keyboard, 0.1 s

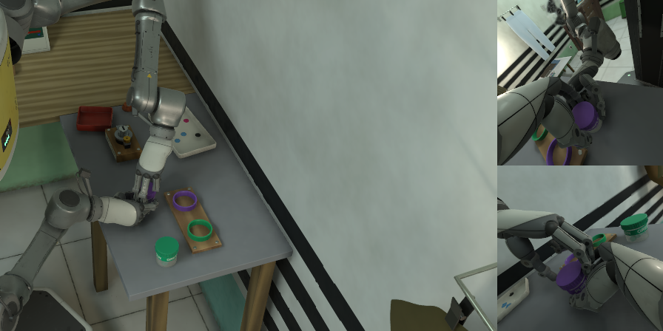R -116 1338 1297, 40 44 81, 90 0 -45, 29, tips 13 18 134, 19 78 135, 7 49 68, -11 47 60. L -113 1302 1304, -1 100 2, 21 -2 98, 63, tips 12 -11 134, 25 -90 135, 7 -91 135, -11 -44 71. Camera 2162, 8 67 74, 99 -12 0

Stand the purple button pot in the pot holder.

R> x15 L> a1 q8
